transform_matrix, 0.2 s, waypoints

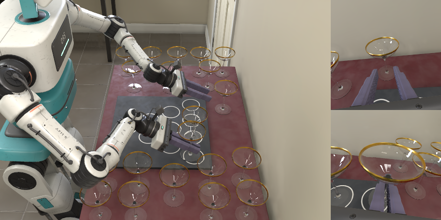R 578 -84 77, 88 -7 -47, -8 -100 0, 7. L 637 220 88, 88 8 -47, 9 -100 0, 40. Base. Camera 488 -993 1041, -2 76 -65, 100 2 0
right matrix: 0.468 -0.080 0.880 0.578 -0.042 -0.997 -0.069 -0.084 0.883 -0.004 -0.470 0.077; gripper: 0.007
left matrix: 0.469 0.089 0.879 0.637 0.043 -0.996 0.079 0.220 0.882 0.001 -0.471 0.088; gripper: 0.040
base: 0.000 0.000 0.000

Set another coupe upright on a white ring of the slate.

right matrix: 0.469 -0.081 0.880 0.588 -0.041 -0.997 -0.069 -0.074 0.882 -0.004 -0.471 0.065; gripper: 0.000
left matrix: 0.469 0.090 0.879 0.677 0.043 -0.996 0.079 0.225 0.882 0.001 -0.471 0.067
